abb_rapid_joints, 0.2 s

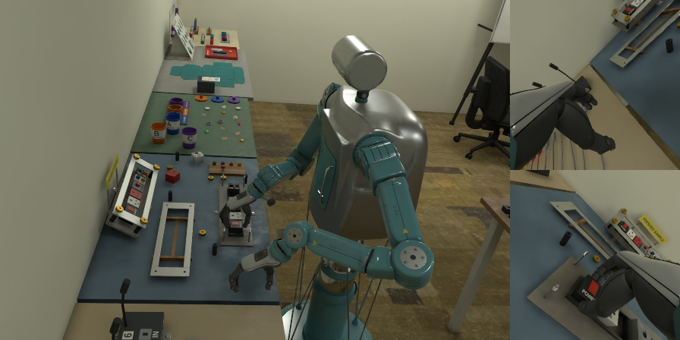R joints 20 11 -53 108 -11 -86 53, 405 -32 43, 0 0 -100, 100 2 0, 48, tips 15 14 124, 19 77 125, 3 77 125. L joints -16 67 0 129 35 -58 43, 381 359 122, 0 0 -100, -100 1 0, 73, tips 15 -3 124, 21 -91 126, 4 -91 125. Torso joints 348. Base. Camera 530 1299 1023, -11 -87 -49, -99 8 9
T_ROB_R: MoveAbsJ [20.3,11.2,-53.4,108.2,-11.1,-85.7,53.4], vmax, fine, tool0;
T_ROB_R: g_MoveTo 48.2;
T_ROB_R: Set_thumb [15.4,14.0,124.2];
T_ROB_R: Set_index [19.4,77.2,125.3];
T_ROB_R: Set_middle [3.4,77.2,125.1];
T_ROB_L: MoveAbsJ [-15.9,66.6,0.0,129.4,34.8,-58.0,42.6], vmax, fine, tool0;
T_ROB_L: g_MoveTo 72.8;
T_ROB_L: Set_thumb [15.4,-2.8,124.1];
T_ROB_L: Set_index [21.1,-90.5,125.7];
T_ROB_L: Set_middle [4.2,-90.7,125.3];
Set_torso [347.9];
Set_base [0.0,0.0,0.0];

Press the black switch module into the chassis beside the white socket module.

T_ROB_R: MoveAbsJ [20.9,10.9,-52.9,110.4,-10.5,-88.3,52.4], vmax, fine, tool0;
T_ROB_R: g_MoveTo 60.8;
T_ROB_R: Set_thumb [15.4,8.7,124.2];
T_ROB_R: Set_index [20.5,83.5,125.3];
T_ROB_R: Set_middle [3.9,84.3,125.1];
T_ROB_L: MoveAbsJ [-15.9,66.5,-0.1,129.4,34.7,-58.0,42.6], vmax, fine, tool0;
T_ROB_L: Set_thumb [15.5,-2.5,124.1];
T_ROB_L: Set_index [21.1,-90.7,125.7];
T_ROB_L: Set_middle [4.2,-90.3,125.3];
